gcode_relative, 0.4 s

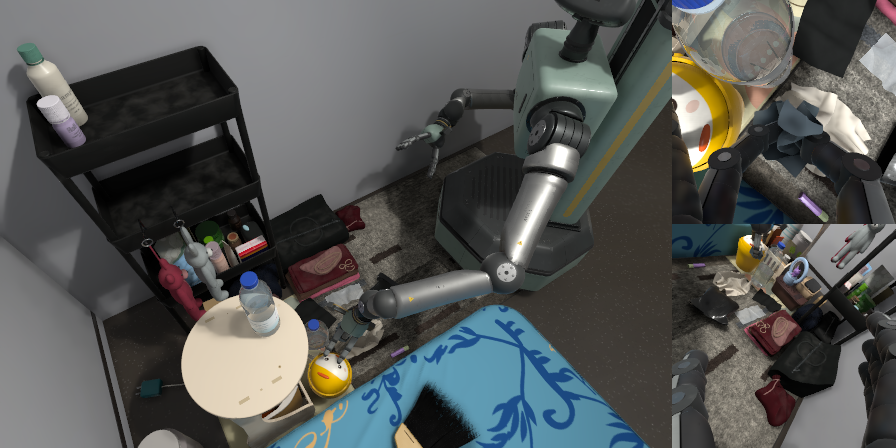R 391 18 368, 41 85 -34, 77 -12 63, 126, tips 0 -75 145, 23 74 147, 0 74 147, -23 74 147. L 515 612 164, 34 1 -94, -16 -99 -7, 0, tips 0 13 146, 23 -93 137, 0 -3 148, -23 -91 138. Camera 398 1082 1352, 16 -58 -80, -97 -24 -2

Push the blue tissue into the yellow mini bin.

T2 G91 G1 X0.4 Y-0.1 Z-0.1
